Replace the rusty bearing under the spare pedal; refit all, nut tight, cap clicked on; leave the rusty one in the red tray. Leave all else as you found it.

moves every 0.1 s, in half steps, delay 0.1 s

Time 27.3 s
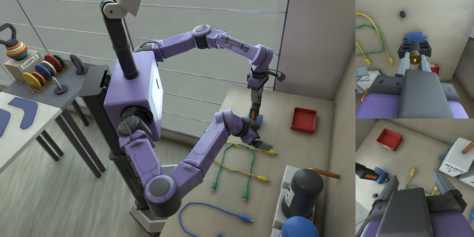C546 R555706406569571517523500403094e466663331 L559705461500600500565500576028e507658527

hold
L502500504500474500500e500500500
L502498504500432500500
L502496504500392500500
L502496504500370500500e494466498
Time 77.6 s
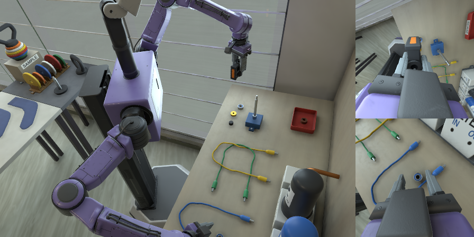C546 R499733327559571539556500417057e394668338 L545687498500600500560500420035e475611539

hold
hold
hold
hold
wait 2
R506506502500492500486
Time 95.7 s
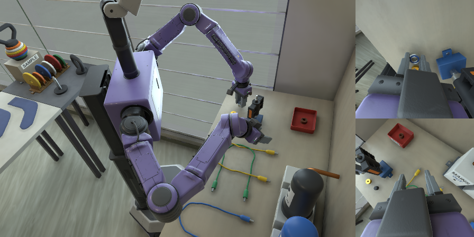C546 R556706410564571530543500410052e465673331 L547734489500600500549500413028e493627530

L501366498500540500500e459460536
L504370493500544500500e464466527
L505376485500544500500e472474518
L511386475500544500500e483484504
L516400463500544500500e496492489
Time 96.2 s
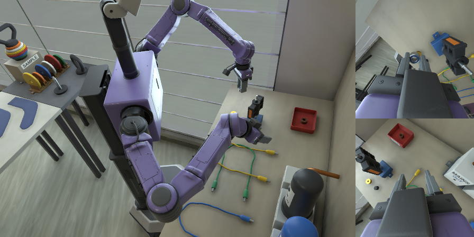C546 R556706410564571530543500410052e465673331 L548708488500600500521500402028e486620536

L526420438500544500500e514504465
L536438415500542500500e529516438
L544464393502542501500e543534416
L548484386500540500500
L538508403500536500500
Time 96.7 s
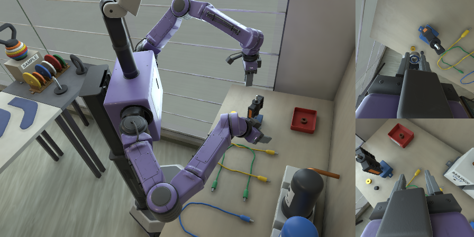C546 R556706410564571530542500409052e465673331 L554693473500600501490501400028e492624523

L526524433498530499500
L514524465
hold
hold
hold
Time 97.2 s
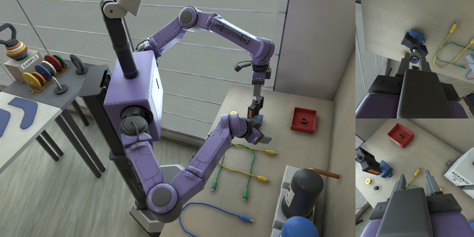C546 R556706410564571530543500409052e465673331 L559696461500600500475500403028e496629516

L498500499
hold
hold
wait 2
L500508500
L501518498
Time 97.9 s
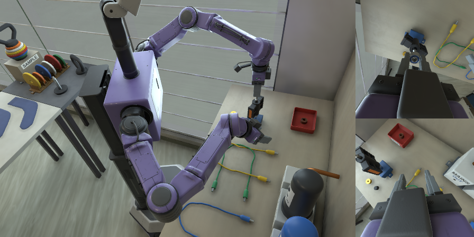C546 R556706410564571530543500409052e465673331 L559697461500600500475500403028e496629516

L500532500
L502540501
L502542501
L500540500500498500500
L500534500500486500500
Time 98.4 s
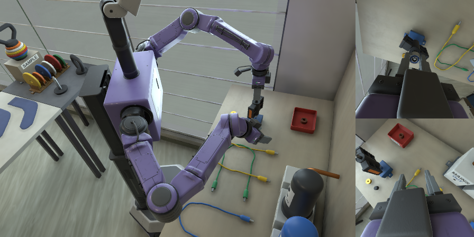C546 R556706410564571530543500409052e465673331 L559703461500600500475500403028e497631516

L500528500500464500500e502506494
L499524502500426500500e496498486
L499522502500392500500e490488475
L499520502502368501500e485484466
L502518501500362503500
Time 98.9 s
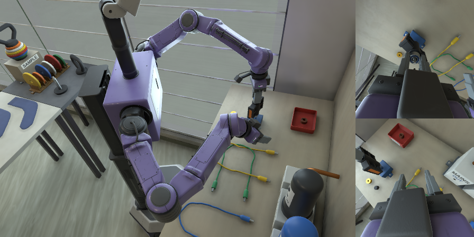C546 R555706410564571530543500409052e465673331 L559706461501600500517500402028e496630512

L502518501499384502500
L502518501500406500500
L502518501500402500500
L500518503502384501500
L500518503502366501500e483492462
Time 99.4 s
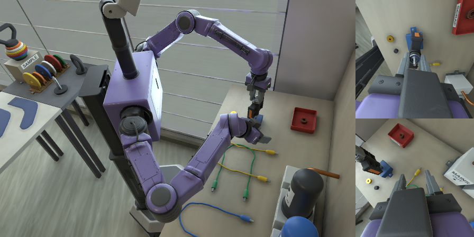C546 R555706410564571530543500409052e465673331 L559708461501600500582499443028e492627506

L499516502500364500500e484492463
L499516502499398502500
L500514503499442502500
hold
L499514502502490501500
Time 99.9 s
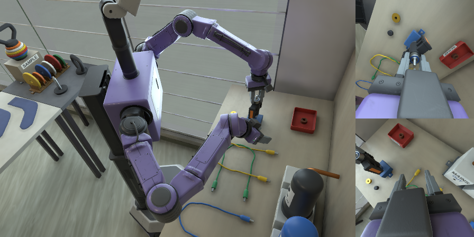C546 R556706410564571530543500409052e465673331 L559708461501600500600499510028e490626501

hold
hold
hold
L499508502
L499502502502500501520
hold
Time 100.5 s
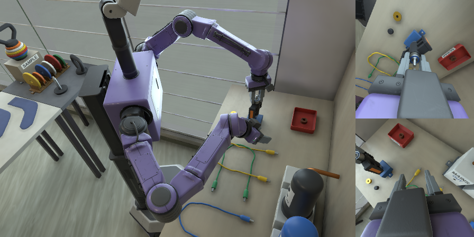C546 R556706410564571530543500409052e465673331 L559708461501600500599499512028e490626501

hold
hold
L500494500
L500484500
L502472501
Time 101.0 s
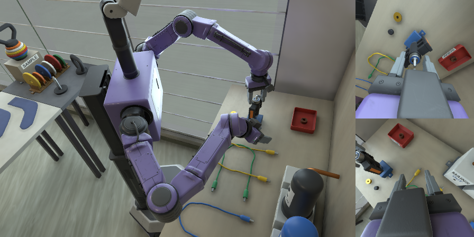C546 R556706410564571530543500409052e465673331 L559708461500600500599500512048e490625501

L500450500
L495434503500502500506
L474432518500514500500
L450444537500528500500
L422468557499540502500
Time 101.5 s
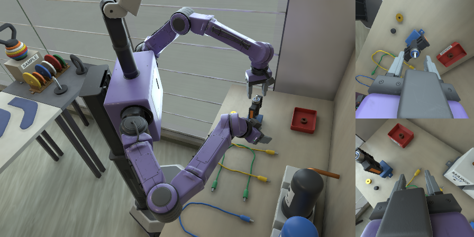C546 R556706410564571530543500410052e465673331 L557697463500600500600500508054e485619504

L407492568500546500500e439432577
L409526564499548502500
L422556554502548501500
L443578538502548501500
L462590526502548501500
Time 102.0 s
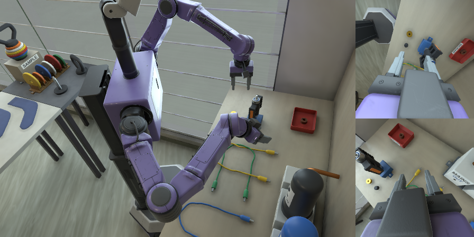C546 R556706410564571530543500410052e465673331 L541700475501600500597499476054e477610517

L477600515500548503500
L485612511499548502500e548536512
L492624506500548500500e557548504
L495630503500548500500e562558498
L497622500500542500500e557558491
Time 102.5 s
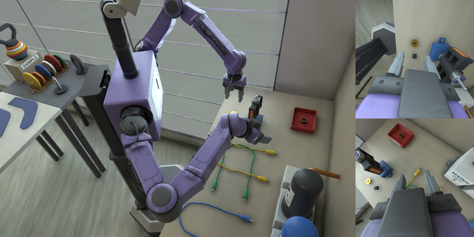C546 R556706410564571530543500409052e465673331 L537722478500600500584500445054e486617519

L498604499500536500500e547552491
L500568500498524499500
hold
hold
hold
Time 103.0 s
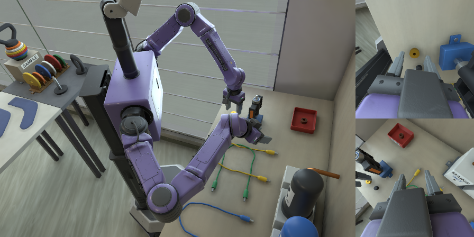C546 R556706410564571530543500409052e465673331 L536739478500600500571500429054e492624518

hold
hold
L500500500
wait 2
L500512500500500500490
L500522500
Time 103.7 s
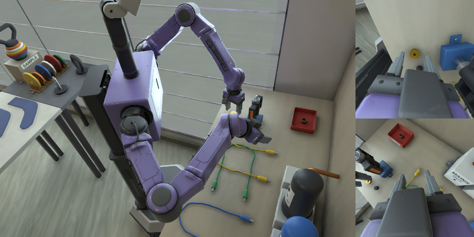C546 R556706410564571530543500409052e465673331 L536739478500600500571500429045e493624518

L502532501
L500532503
L500524503
hold
hold
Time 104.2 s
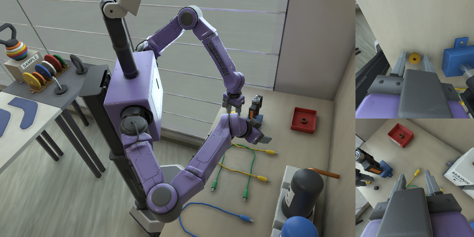C546 R556706410564571530543500409052e465673331 L536745478500600500571500429044e495627516

L500500500500500500466
L500500500
hold
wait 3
L500470500500494500500
L500436500500488500500
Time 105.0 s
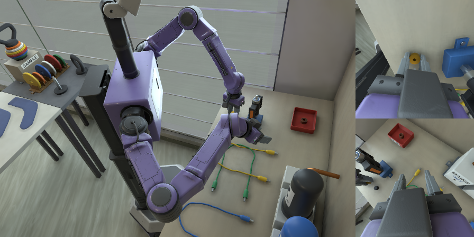C546 R556706410564571530543500409052e465673331 L536745478500600500571500429028e494627516

L500398500500480500500e456446520
L498374499500476500500e445440524
L500360497500474500500e441438523
L503356497502474501500e439444519
L509358492502470501500e445452509
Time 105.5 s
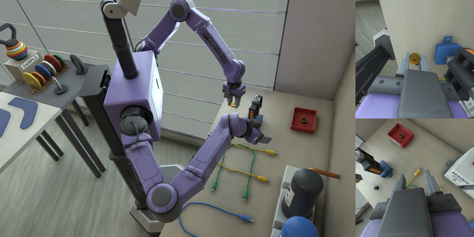C546 R556706410564571530543500410052e465673331 L537722478501600500580499441028e484615520

L521362484502466501500e456464496
L543374468500466500500
L564396450500468500500
L588432434500472500500
L599468424500474500500
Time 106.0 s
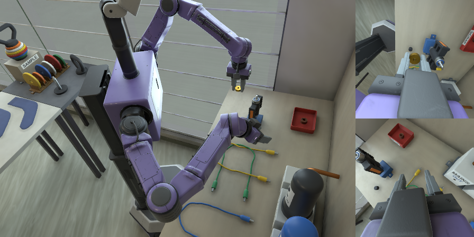C546 R556706410564571530543500409052e465673331 L544697472500600500592500460028e481613515

L588502434500476500500
L564524450498480499500
L536524473
L515516489
hold
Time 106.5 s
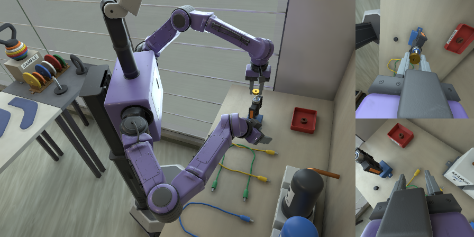C546 R556706410564571530543500409052e465673331 L558697461499600500596501474028e489623504

hold
hold
hold
hold
hold
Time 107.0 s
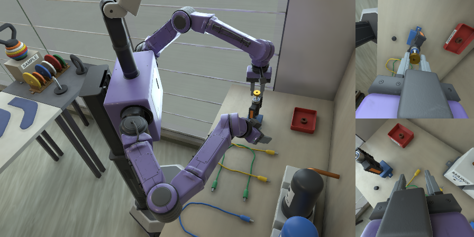C546 R556706410564571530543500409052e465673331 L559698461500600500597500474028e489623504

hold
L500502500
L501506498
L501512498
L500514500
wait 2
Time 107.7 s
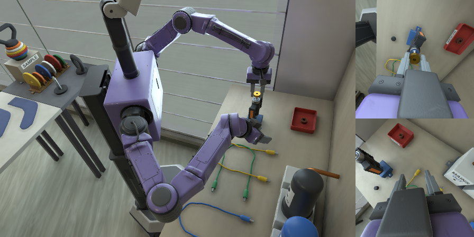C546 R556706410564571530543500409052e465673331 L559700461500600500597500474028e490624504

hold
L500500500
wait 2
L500506500
L500514500
L500520500
L500520500
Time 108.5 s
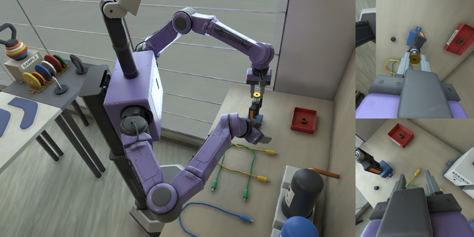C546 R556706410564571530543500409052e465673331 L559702461500600500597500474028e490624504

L500514500
hold
hold
hold
L500502500500544500500e508506518
L499502502500588500500
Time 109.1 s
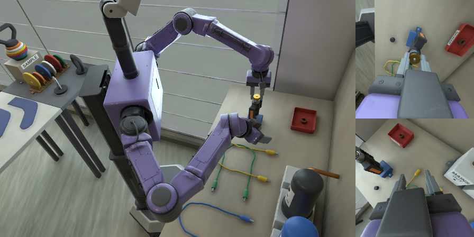C546 R556706410564571530543500409052e465673331 L559703461500600500596500473028e491625504

L499502502500624500500
L500502500500636500500
L500502500500642500500e523522541
L500502500500642500500
L500502500500644500500
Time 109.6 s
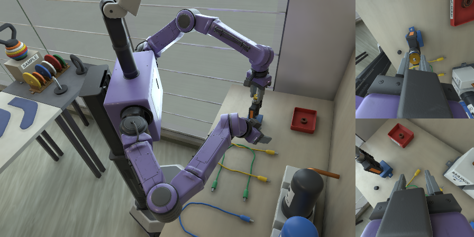C546 R556706410564571530543500410052e465673331 L559703461500600500542500409028e495628512

L500502500500642500500e524530536
L500502500500642500500
L500502500500642500500
L501502498500644500500
L501502498500644500500e521538528
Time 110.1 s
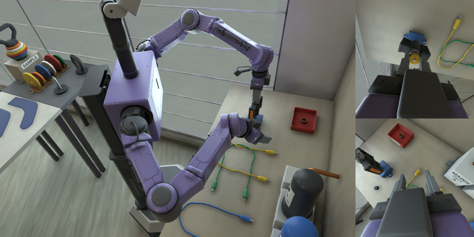C546 R556706410564571530543500410052e465673331 L559703461500600500446500416028e499634518

L501502498500642500500
L501502498500642500500
L500502497500642500500e519540521
L500502497500642500500
L500502497500642500500
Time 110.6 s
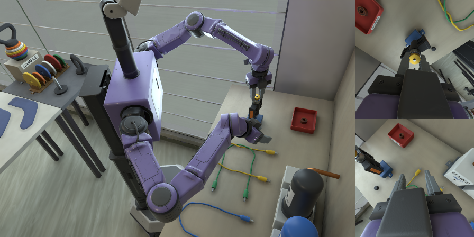C546 R556706410564571530543500410052e465673331 L559703461500600500400500501028e503641523

L498502499500642500500e515542516
L498502499500642500500
L498502499500644500500
L498502499500644500500e512542510
L498502499500644500500
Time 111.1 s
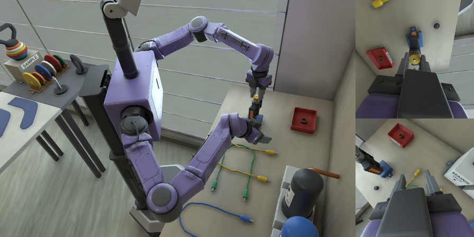C546 R556706410564571530543500409052e465673331 L559703461500600500447500585028e505649526

L498502499500642500500
L498502499500642500500e510544503
L498502499500642500500
L498502499500636500500
L497502500500598500500
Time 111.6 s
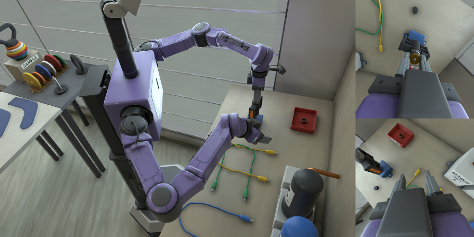C546 R556706410564571530543500409052e465673331 L559704461500600500543500590028e507657527

hold
L499502502500522500500
hold
hold
hold
